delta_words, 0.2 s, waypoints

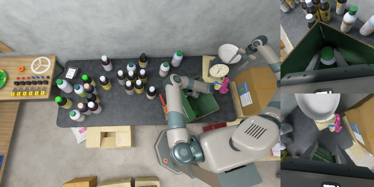R 774 1124 634, -11 98 -13, 76 0 -65, 80. L 379 1280 460, -46 85 24, 47 0 88, 53. Base. Camera 2279, -2 95 32, 100 2 0

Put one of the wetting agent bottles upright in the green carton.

R right 0 L right 1 down 29 near 1 tipaway 0 close 10 B500500500
